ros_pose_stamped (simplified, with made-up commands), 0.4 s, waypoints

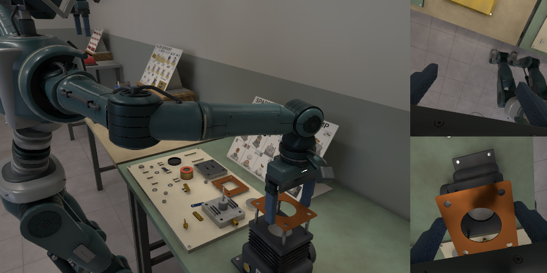R 359 -659 210, 0 0 -100, -100 9 0, 96. L 283 395 512, 0 0 -100, 0 -100 0, 110. Base. Camera -95 -960 605, 55 73 -40, 80 -60 0
right_pose: {position: {x: 0.3585, y: -0.6591, z: 0.2101}, orientation: {x: -0.673, y: 0.740, z: -0.001, w: 0.000}}
right_gripper: {position: 0.0957}
left_pose: {position: {x: 0.2827, y: 0.3955, z: 0.5117}, orientation: {x: -1.000, y: -0.001, z: -0.001, w: 0.000}}
left_gripper: {position: 0.1100}
base: {forward: 0.0000, left: 0.0000, turn_left: 0.000}

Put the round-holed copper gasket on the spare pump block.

right_pose: {position: {x: 0.3585, y: -0.6592, z: 0.1913}, orientation: {x: -0.670, y: 0.742, z: -0.001, w: 0.000}}
right_gripper: {position: 0.0931}
left_pose: {position: {x: 0.2827, y: 0.3955, z: 0.5119}, orientation: {x: -1.000, y: 0.000, z: -0.001, w: 0.000}}
base: {forward: -0.0001, left: -0.0002, turn_left: 0.000}
